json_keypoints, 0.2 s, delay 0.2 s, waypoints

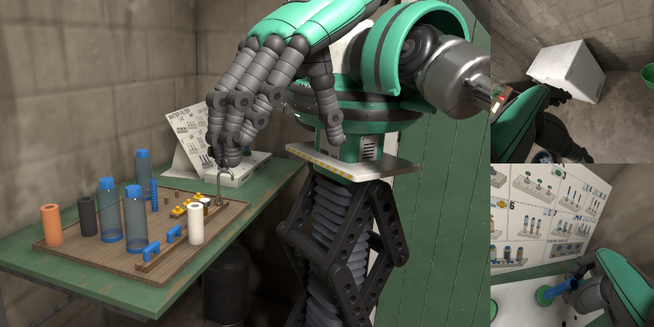R -78 -774 160, -1 -4 -100, 1 -100 4, 13, tips 15 32 124, 24 61 125, 7 61 125, -10 42 56, -22 42 51. L 418 426 462, 0 0 -100, -100 0 0, 96, tips 15 12 123, 21 -106 124, 4 -106 125, -13 -107 122, -28 -104 102. Base. Camera 587 703 542, -41 -86 -30, -90 43 1
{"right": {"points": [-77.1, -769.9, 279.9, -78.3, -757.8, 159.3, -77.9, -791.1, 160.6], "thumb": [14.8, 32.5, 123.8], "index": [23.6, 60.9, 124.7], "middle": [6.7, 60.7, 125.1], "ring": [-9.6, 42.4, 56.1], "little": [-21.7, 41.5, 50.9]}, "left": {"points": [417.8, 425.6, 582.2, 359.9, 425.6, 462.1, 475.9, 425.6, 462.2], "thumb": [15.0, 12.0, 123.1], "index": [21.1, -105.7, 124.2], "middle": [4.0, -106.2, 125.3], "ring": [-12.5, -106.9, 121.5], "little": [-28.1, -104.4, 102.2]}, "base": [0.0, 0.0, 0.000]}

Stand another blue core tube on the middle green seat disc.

{"right": {"points": [-76.2, -769.4, 279.2, -77.3, -763.9, 158.9, -77.0, -784.1, 159.7], "thumb": [15.2, 44.7, 120.2], "index": [22.6, 55.8, 123.3], "middle": [6.3, 53.8, 122.1], "ring": [-9.7, 42.6, 56.0], "little": [-21.1, 40.6, 51.6]}, "left": {"points": [418.0, 426.1, 581.7, 360.0, 426.1, 461.7, 476.0, 426.1, 461.7]}, "base": [0.1, 0.2, 0.000]}
